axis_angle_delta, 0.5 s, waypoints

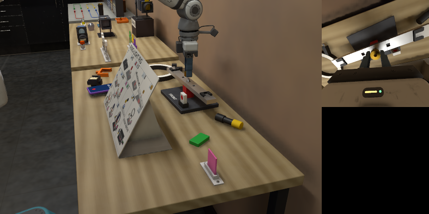R 771 -71 829, 0 0 -100, -44 -90 0, 29. Base. Camera 150 -961 1220, 44 78 -44, 87 -50 -2

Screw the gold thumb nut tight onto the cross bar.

position: 0.2 -0.1 -0.4; rotation: 0.00 -0.01 1.00 6.4; gripper: 2.1
base: 0.0 0.0 0.0
